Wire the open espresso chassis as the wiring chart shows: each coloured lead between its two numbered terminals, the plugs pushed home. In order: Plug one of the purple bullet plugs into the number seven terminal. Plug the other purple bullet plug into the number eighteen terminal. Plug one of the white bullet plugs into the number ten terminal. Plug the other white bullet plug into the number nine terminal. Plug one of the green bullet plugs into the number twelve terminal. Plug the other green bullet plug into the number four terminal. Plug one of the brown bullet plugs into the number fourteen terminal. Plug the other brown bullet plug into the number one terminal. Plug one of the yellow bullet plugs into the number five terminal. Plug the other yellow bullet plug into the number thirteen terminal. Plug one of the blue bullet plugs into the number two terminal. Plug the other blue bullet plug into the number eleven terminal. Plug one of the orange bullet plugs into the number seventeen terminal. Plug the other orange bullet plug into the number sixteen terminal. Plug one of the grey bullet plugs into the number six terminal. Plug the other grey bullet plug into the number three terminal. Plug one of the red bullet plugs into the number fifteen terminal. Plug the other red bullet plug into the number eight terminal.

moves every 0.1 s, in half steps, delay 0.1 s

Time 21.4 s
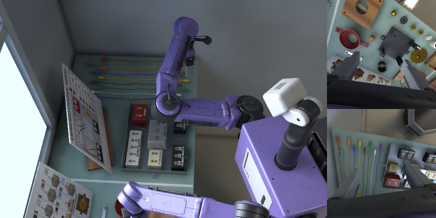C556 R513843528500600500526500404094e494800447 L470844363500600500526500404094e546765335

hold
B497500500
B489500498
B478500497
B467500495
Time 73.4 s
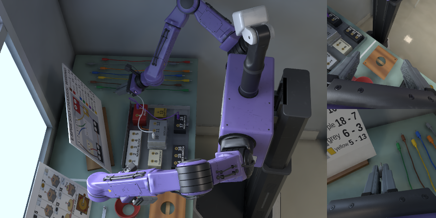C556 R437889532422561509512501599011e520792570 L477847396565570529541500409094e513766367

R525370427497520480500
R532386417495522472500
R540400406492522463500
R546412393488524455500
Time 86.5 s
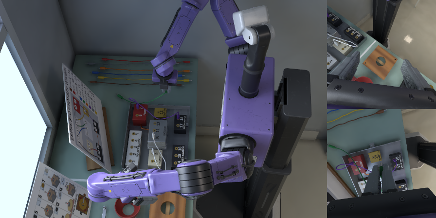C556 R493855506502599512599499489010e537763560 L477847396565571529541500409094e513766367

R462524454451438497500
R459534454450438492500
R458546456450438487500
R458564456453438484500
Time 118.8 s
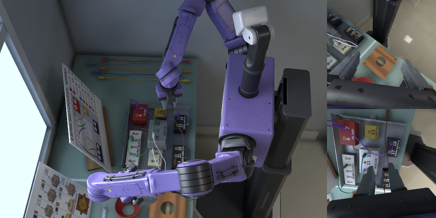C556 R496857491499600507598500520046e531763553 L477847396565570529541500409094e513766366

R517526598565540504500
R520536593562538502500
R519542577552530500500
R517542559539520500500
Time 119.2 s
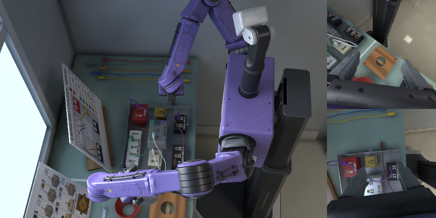C556 R499861505501592539600499498068e533757541 L477847396565571529541500409094e513766366

R512530538
R508518520
hold
hold
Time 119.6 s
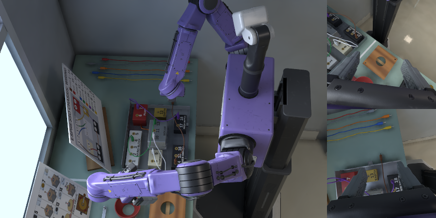C556 R500866511504586550600500492068e529758533 L477847396565571529541500409094e513766366

hold
hold
R499512519501500498460e498500499
R498530540501502498460
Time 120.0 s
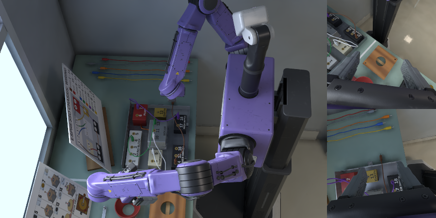C556 R500866512504586551600500492068e529758533 L477847396565571529541500409094e513766366

R496566561501502498464
R494602567500504500500
R495628563
R498638552
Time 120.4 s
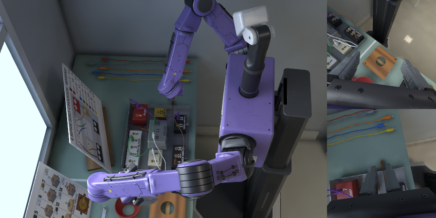C556 R500877520505586551600500491020e526761534 L477847396565571529541500409094e513766366

R499630536
R501612523e434572476
R501584513e453556477
R501558506499500502500
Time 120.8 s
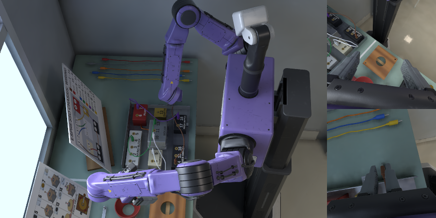C556 R499896526506586551599499490020e513772531 L477847396565571529541500409094e513766366

R500534503
R500516500499500502480
hold
hold
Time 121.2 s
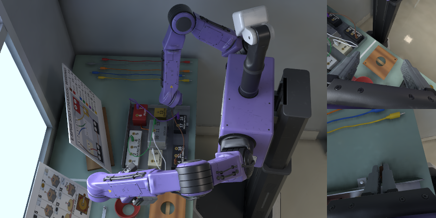C556 R499902526505586551599500490011e509777529 L477847396565571529541500409094e513766366

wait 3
R500488503
R500470503501500498500
R499438504
R496406502
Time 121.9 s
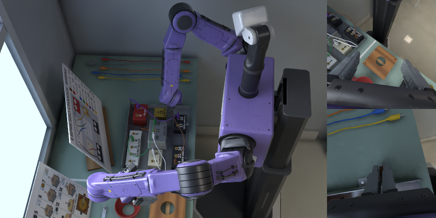C556 R499899527505586551599500490011e510776530 L477847396565570529541500409094e513766366

R490376493
R481356482500500500500
R472350463490500500500e595424535
R460350445480500501500
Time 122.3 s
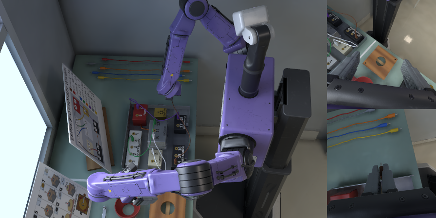C556 R497881526505586551600500490011e520765535 L477847396565570529541500409094e513766366

R448362424469500503500
R438374407459500503500
R427394388449500506500
R419412372442500506500
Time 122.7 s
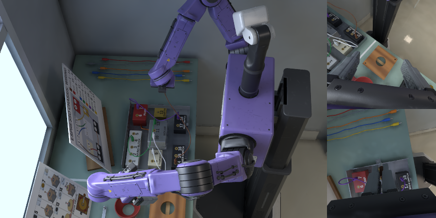C556 R490860514504593537600500490011e533757541 L477847396565570529541500409094e513766366

R412436357435498506500
R406460348432498506500
R404486344429498507500
R405510343429498507500
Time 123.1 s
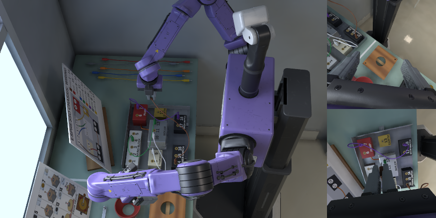C556 R477850492501600505600499491011e530761547 L477847396565571529541500409094e513766366

R410536346434498507500
R416558352438500505500e413594485
R423580363445500505500
R432600374455500505500
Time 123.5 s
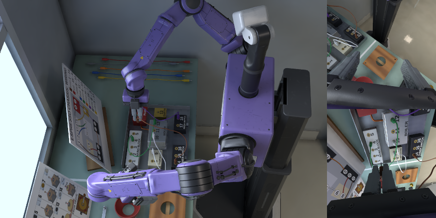C556 R463855469499596472600499493011e516774546 L477847396565571529541500409094e513766366

R446618393468502504500
R459632412
R474630436490502503500
R487618456
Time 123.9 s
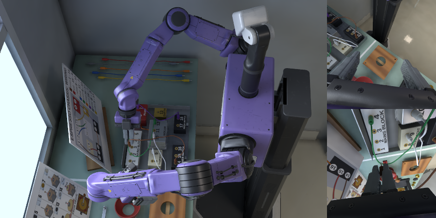C556 R455873453498590456600499492011e505789539 L477847396565571529541500409094e513766366

R496594478
R500568490
R502540497
hold
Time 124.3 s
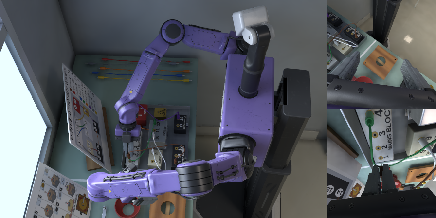C556 R454887449497589455600500492011e500799534 L477847396565571529541500409094e513766366

hold
hold
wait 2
R499504502
R499510502497500500500
